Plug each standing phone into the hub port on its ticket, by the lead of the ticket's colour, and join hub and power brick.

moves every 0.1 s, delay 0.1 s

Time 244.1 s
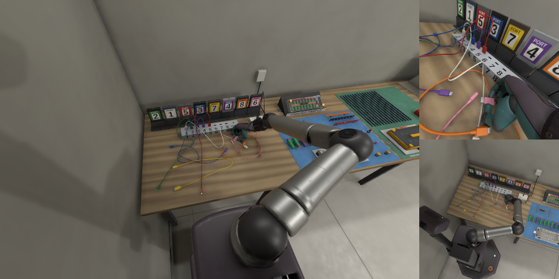C552 R537690399474594480439500580005t518532606i518561607m507543573r490540565l479539559e597596319

Rm500500497r500500497l501501497
Ri501492497m500500497r500500497
Rm500500497r500500497l500500498
Rt500508496m500500497r500500497l500500498
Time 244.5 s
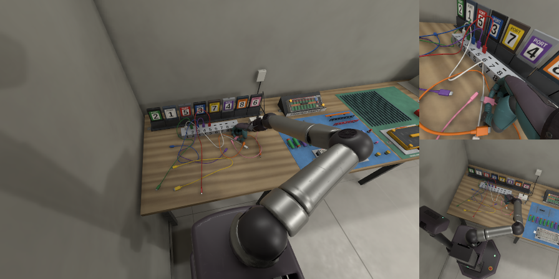C552 R537690399474594480439500580004t518533606i519560607m507543569r490540561l479540555e597596319

hold
Ri501491496m500500497r500501498l500501498
hold
hold
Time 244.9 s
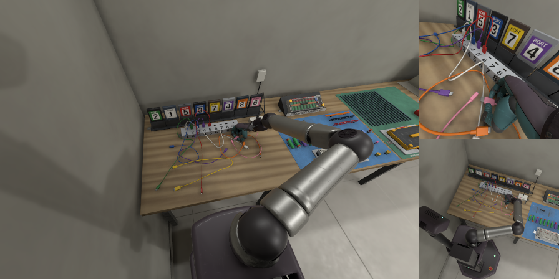C552 R537690399474594480439500580004t518533606i518560608m507543566r490540558l479540552e597596319

Rt501509496i502491496m500501498r499501499l500501499
R500500500
hold
Rm500501499r500502499
hold
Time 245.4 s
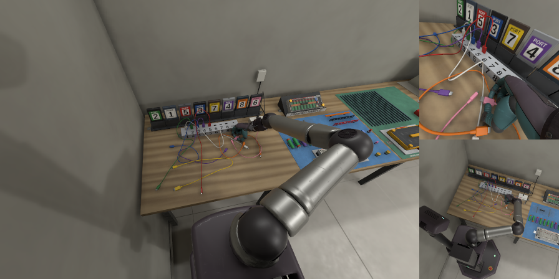C552 R537690399474594480439500580005t518533606i519560608m507545562r490543556l478542551e597597319

hold
R499498498
R499495498
R500490496
R501484493501499500500
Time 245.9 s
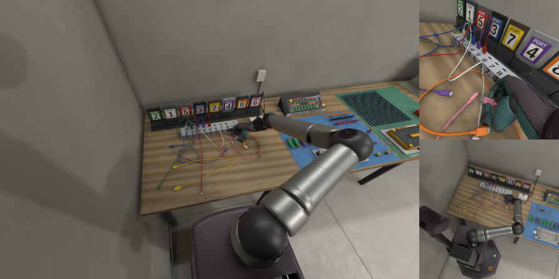C552 R537689399474594480439500580005t518533607i519560608m507545562r490543556l478542551e597596319

R502478487501498500500
R502472481501495500500
R503470473500492500500
R504469465500489500500
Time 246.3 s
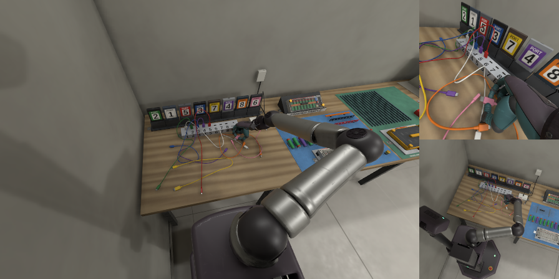C552 R538683395475595480437500578005t518533607i519560608m507545562r490543556l478542551e598592315

R505471458500487500500
R506475454500486500500
R506479451500486499500
R506484448500486499500e512489465
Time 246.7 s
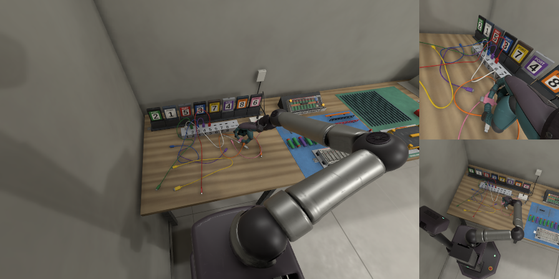C552 R539674382478595477427500569005t518533607i519560608m507545562r490543556l478542551e601585307

R506488447500486500500
R507494446500486500500
R507500447500485500500
R507506447500485500500
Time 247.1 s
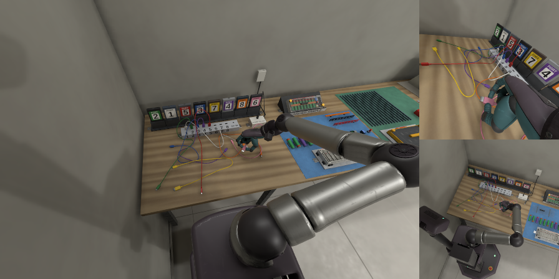C552 R541671366482595474418500557005t518533607i519560608m507545562r490543556l478542551e605582296

R506514450500485500500
R505521454500485500500
R504528461500486500500
R503532467500487500500
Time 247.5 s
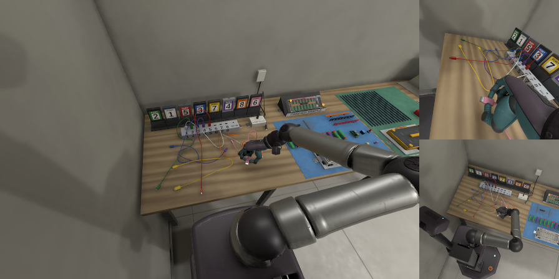C552 R543675351486595472410500543005t518533607i519560608m507545562r490543556l478542551e608583287

R502533475500489500500
R501531482501491500500
R500526489
R500520494
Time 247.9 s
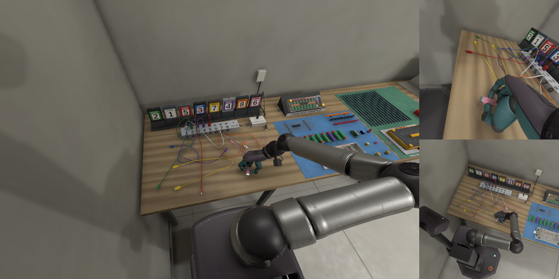C552 R544685343490595471405499532005t518533607i519560608m507545562r490543556l478542551e610589287

R500513497500498499500
R500508498
hold
R499502499500500500500
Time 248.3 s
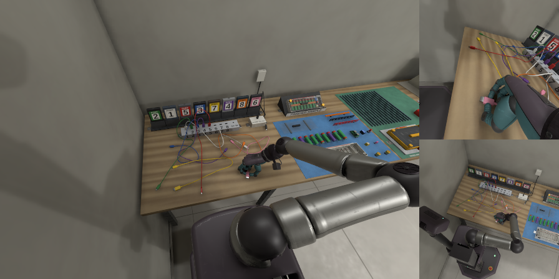C552 R544690342491595471405500530005t518533607i519560608m507545562r490543556l478542551e610592288

hold
hold
R500500500
hold
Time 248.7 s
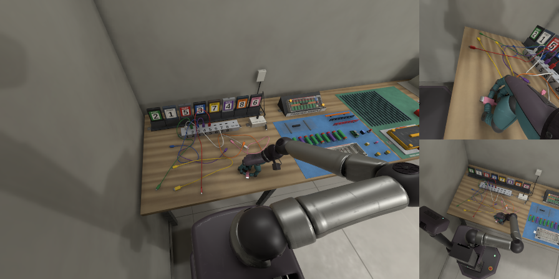C552 R544690342490595471405500530005t518533607i519560608m507545562r490543556l478542551e610592289

Rt500507497i501493497
Rt500502499i500498499
Rt500499500i500501500
Rt500497500i500503500
Rt500494502i500505500
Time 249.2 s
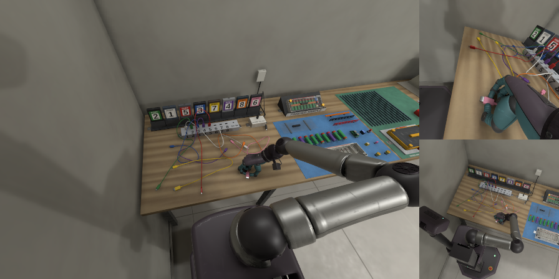C552 R544690342490595471405500530006t518532607i519561608m507545562r490543556l478542551e610592289

Rt500495501
Rt500497500
hold
hold
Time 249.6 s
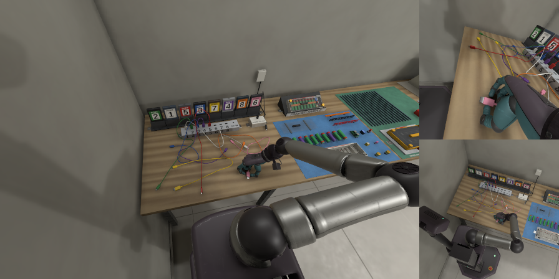C552 R544690343491595471405500530013t519527607i519565608m507545562r490543556l478542551e610592289

hold
Rt499499500
R499500500498499501500
R500500501495498501500e500507507
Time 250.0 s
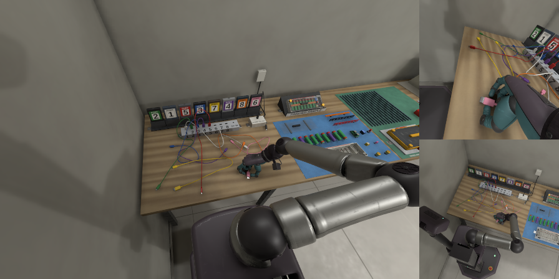C552 R544690342491595471405500530013t518527606i519565608m507545562r490543556l478542551e610592289

R500500504491497502500
R501500506489497503500
R500500506489497503500
R500500504490497502500
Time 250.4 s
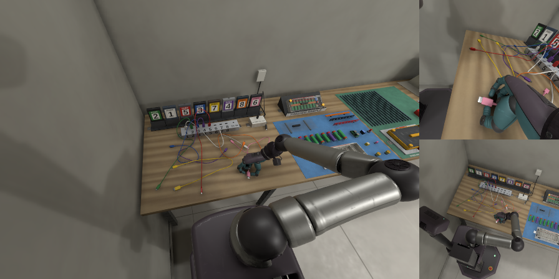C552 R544690343489592462404500527014t518527606i519565608m507545562r490543556l478542551e610594292

R500500502
hold
hold
hold
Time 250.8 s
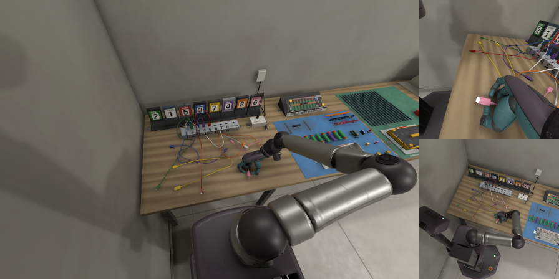C552 R545690344489589456403500525014t518527606i519565608m507545562r490543556l478542551e609596297

hold
Rt501501500
hold
hold
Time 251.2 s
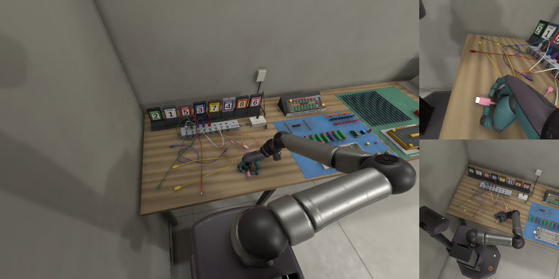C552 R545690344489589456403500525013t518527606i519565608m507545562r490543556l478542551e609596297

Rt500501500
hold
hold
hold
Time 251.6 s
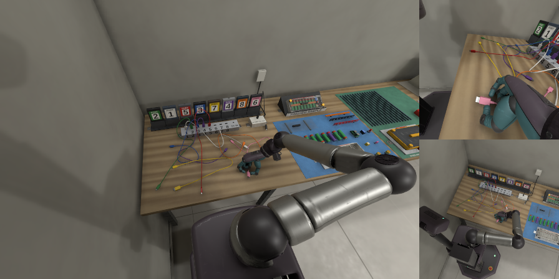C552 R545690344489589456403500525012t519528607i519565608m507545562r490543556l478542551e609596297

hold
Ri499500500
hold
hold
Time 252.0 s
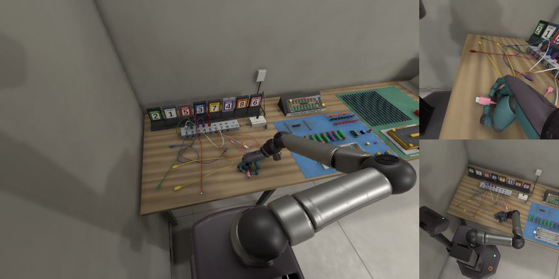C552 R545690344489589456403500525012t519528607i518565608m507545562r490543556l478542551e609596297

hold
hold
hold
hold
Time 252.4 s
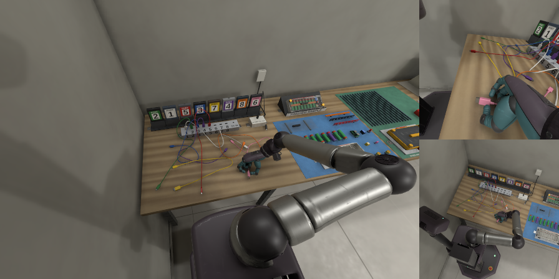C552 R545690344489589456403500525012t519528606i518565608m507545562r490543556l478542551e609596297

Ri501500500
hold
hold
hold
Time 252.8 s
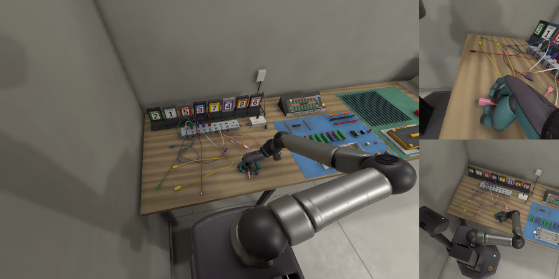C552 R545690344489589456403500525012t519528606i519565608m507545562r490543556l478542551e609596297

hold
hold
R501498498
R502496497
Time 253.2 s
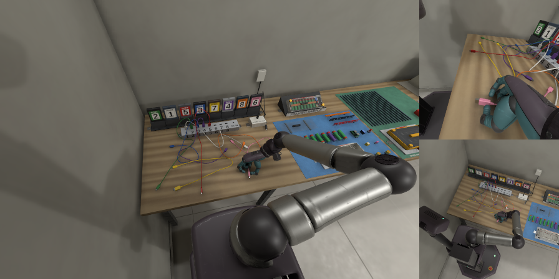C552 R545690344489589456403500525012t519528606i519565608m507545562r490543556l478542551e609596297

R505495496t499500500i499501500m500499503r500499502l500499501
R506495496m500499506r500500504l501497503
R508496496r500499504l501498505
R508498497m500500506r500497504l500499503
